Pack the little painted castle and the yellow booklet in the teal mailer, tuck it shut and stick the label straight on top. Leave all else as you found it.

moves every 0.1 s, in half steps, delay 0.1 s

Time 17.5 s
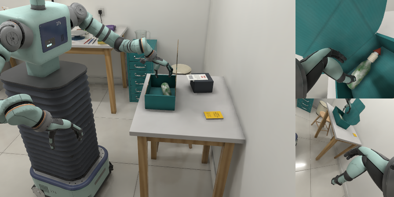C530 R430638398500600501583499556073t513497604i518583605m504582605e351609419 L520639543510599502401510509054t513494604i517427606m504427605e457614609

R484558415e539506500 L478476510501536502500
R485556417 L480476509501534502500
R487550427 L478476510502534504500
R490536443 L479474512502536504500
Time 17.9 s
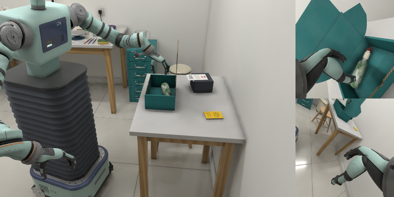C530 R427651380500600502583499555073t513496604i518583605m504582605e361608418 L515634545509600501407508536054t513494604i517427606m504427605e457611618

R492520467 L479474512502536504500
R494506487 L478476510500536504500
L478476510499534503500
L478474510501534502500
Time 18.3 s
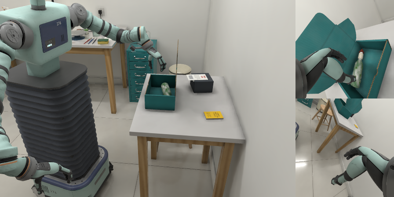C530 R426654375500600501584499555073t513496604i518583605m504582605e365607417 L510629546507600500420506560054t513494604i517427606m504427605e457606625

L478474510502536504500
L478474510502536504500
L478476510502534504500
L478476510500534504500
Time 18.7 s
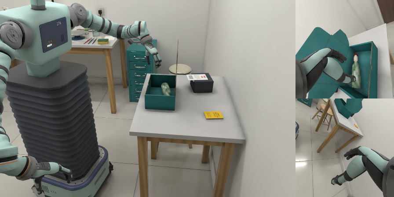C530 R426654375500600501584500555073t513496604i518583605m504582605e365607417 L506624548505600500436504577054t513494604i517427606m504427605e457602629

L478474510499536503500
L478474510501536502500
L477476508502536504500
L480476509502536504500
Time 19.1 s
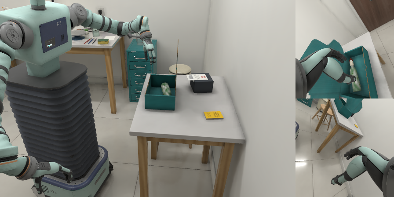C530 R426654375500600501584500555073t513496604i518583605m504582605e365607417 L501619550503600499463502593054t513494604i517427606m504427605e458597633

L480476509502534504500
L477476508501534502500
L480478509501530502500
R499496503 L484482507501524502500
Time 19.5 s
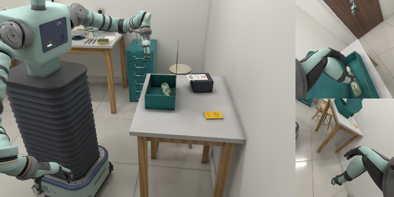C530 R426654375500600501584500555073t513496604i518583605m504582605e365607417 L496614551501600500487501599054t513494604i517427606m504427605e459593633

L489488505501516502500
hold
hold
hold
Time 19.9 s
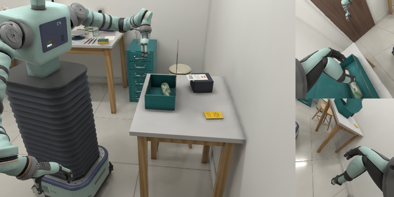C530 R426654375500600501584500555073t513496604i518583605m504582605e365607417 L495613552500600500495500600054t513494604i517427606m504427605e459592633

hold
hold
R499494503
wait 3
B501500502
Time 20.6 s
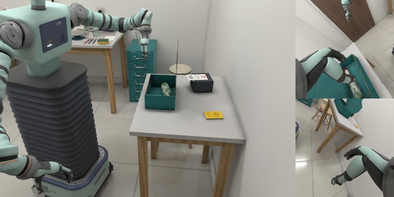C530 R426654375500600501584500555073t513496604i518583605m504582605e365607417 L495613552500600500494500600054t513494604i517427606m504427605e459592633

B502499509
B505497518
R499498503 B508495527
B511494536
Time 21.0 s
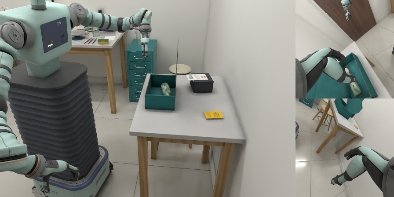C530 R434653377500600500581500558073t513496604i518583605m504582605e369607416 L496613556501600500491500600054t513494604i517427606m504427605e458592635

B513494545
B516493553
B518491559
B519490565
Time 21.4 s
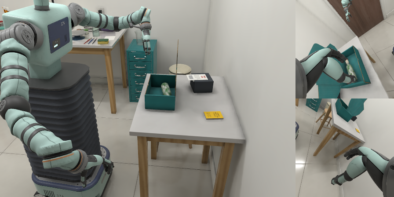C530 R467654385500600500570500571073t513496604i518583605m504582605e398607413 L498613572500600500474500597054t513494604i517427606m504427605e446592644

B521490570
B522490574
B523490578
B524489580
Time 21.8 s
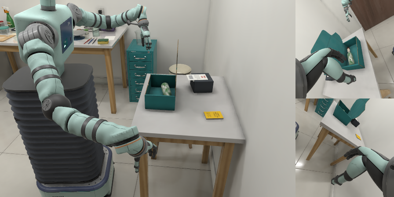C530 R508654405500600501553500585073t513496604i518583605m504582605e434607417 L496613594500600500453500588054t513494604i517427606m504427605e429592653

B524489580
B524489579
B523489577
B522489574
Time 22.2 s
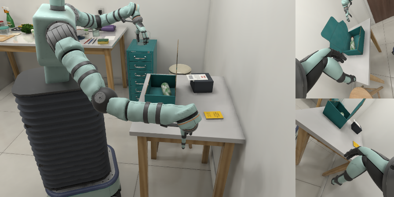C530 R542654432499600500533500594073t513496604i518583605m504582605e463607426 L489613614500600500435500576054t513494604i517427606m504427605e414592657

B521490571
B520491566
B518492560
B515492553
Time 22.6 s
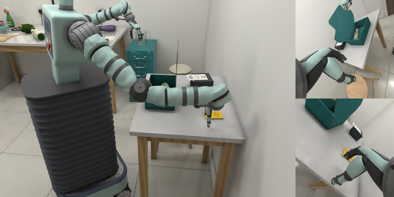C530 R571654469499600500510500599073t513496604i518583605m504582605e499607448 L478613634500600500419500559054t513494604i517427606m504427605e392592657

B513493545
B511495537
B508496528
B505497519
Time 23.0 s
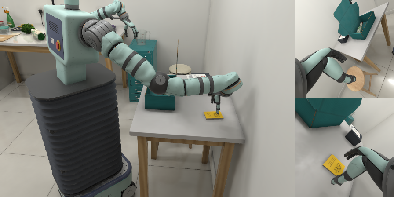C530 R582654490499600500498500600073t513496604i518583605m504582605e513607460 L470613642500600500413500549054t513494604i517427606m504427605e382592656

B503498510
hold
hold
hold
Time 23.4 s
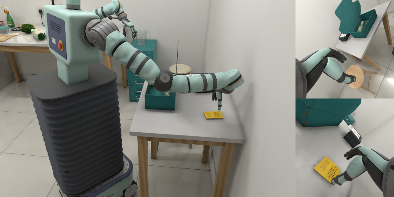C530 R583654493499600500497500600073t513496604i518583605m504582605e515607462 L469613644500600500412500547054t513494604i517427606m504427605e380592655

hold
R498500501i500499500
R491520500500502500500t500499500i500501500m500501500
R487542499499504498500i500501500
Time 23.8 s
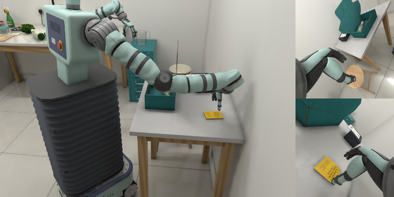C530 R583656493499600500497500600073t513496604i518582605m504582605e515608462 L469613644500600500412500547054t513494604i517427606m504427605e380592655

R488554499
R493554499
R496542500
R498528501
